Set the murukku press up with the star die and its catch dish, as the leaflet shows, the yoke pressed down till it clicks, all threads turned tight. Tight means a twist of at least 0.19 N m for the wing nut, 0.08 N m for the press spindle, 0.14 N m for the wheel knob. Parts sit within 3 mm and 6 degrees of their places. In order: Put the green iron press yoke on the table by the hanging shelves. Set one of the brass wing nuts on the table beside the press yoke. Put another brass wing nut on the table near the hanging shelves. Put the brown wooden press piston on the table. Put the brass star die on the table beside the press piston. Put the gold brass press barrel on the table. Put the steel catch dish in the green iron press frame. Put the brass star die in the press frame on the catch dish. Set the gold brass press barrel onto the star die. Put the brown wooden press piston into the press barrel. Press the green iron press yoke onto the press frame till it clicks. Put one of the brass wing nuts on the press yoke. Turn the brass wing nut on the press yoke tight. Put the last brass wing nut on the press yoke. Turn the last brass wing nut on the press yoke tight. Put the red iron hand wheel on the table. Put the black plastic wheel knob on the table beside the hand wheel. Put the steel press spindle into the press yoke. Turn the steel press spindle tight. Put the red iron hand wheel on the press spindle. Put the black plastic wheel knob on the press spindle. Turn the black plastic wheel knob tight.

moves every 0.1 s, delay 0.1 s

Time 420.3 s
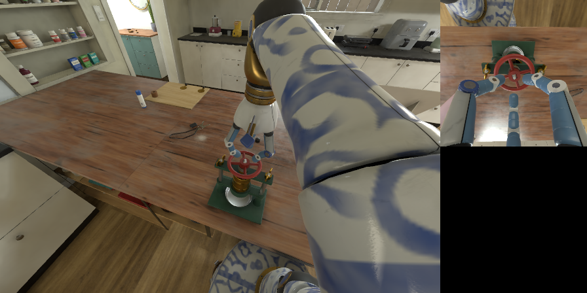C546 R518572315498600499435500576037t500475646i523513646m477513646e525534238 E520546

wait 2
R501489504501499500500t500498500i501501500m499501500
R503480510502498500500
R506482522504497501500t500498500
R509491533507496502500
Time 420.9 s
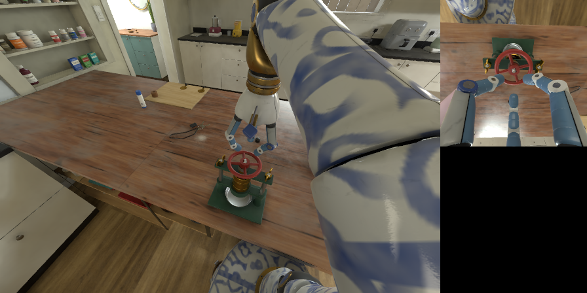C546 R519567318499600501434498575039t500473646i524514646m476514646e528533241 E520546

R514503545511495502500
R517512553515493501500
R519519556517492500500
R520524556517491499500
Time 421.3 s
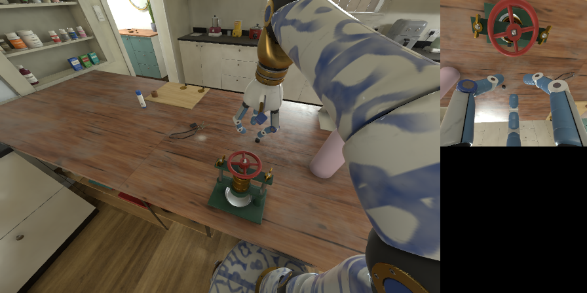C546 R525570341496598519427484566040t500472646i524514646m476514646e540532252 E520546

R521528554513491497500
R522531553509491496500
R522533552506491495500e539511540
R522536551504491495500
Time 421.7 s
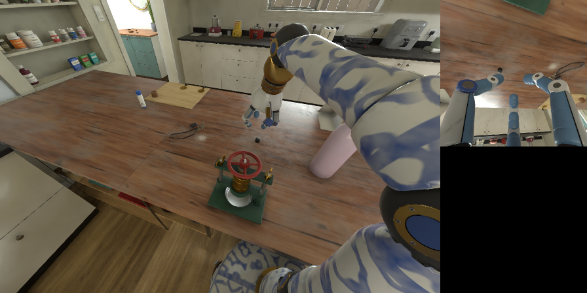C546 R533581360497595530419480555040t500472646i524514646m476514646e550533261 E520546

R522537549500490495500
R521540547495490495500
R521545546488491496500
R520548542484492497500
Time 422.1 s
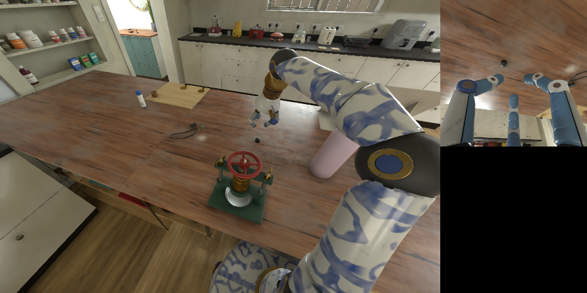C546 R542597380499597525411488543040t500472646i524514646m476514646e563543283 E520546

R517550536483493498500
R514550528486494498500
R509544518491495498500
R505533509496497499500
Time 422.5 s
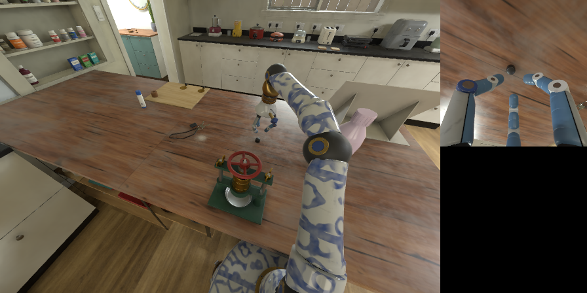C546 R549619394499600501406499535040t500472646i524514646m476514646e561569313 E520546

R502517503
R501507501
hold
hold
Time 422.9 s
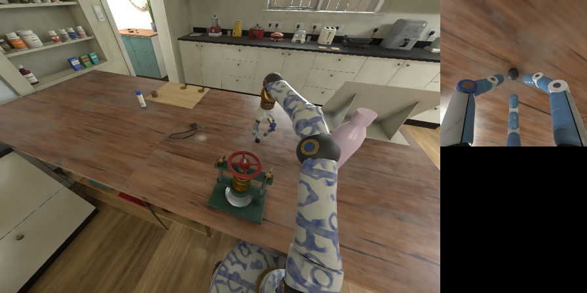C546 R550624395500600500406500534040t500472646i524514646m476514646e561571315 E520546

hold
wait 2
R500510499
R500519499
R500521500
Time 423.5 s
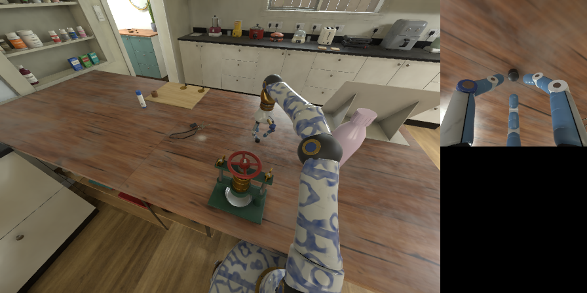C546 R550627394500600500406500534040t500472646i524514646m476514646e562571315 E520546

R499518500
R499516499
R500514500t500502500i498499500m501499500
R500508500t500504500i497498500m503498500
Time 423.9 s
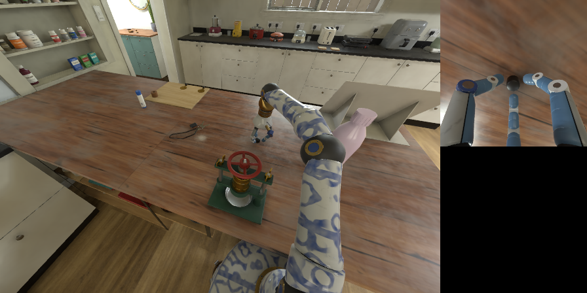C546 R549634394500600500406500534040t500472646i524514646m476514646e564572314 E520546

R500503500t500504500i497498500
Rt500504500i497498500m503498500
Rt500504500i496498500m504498500
Rt500504500m503498500
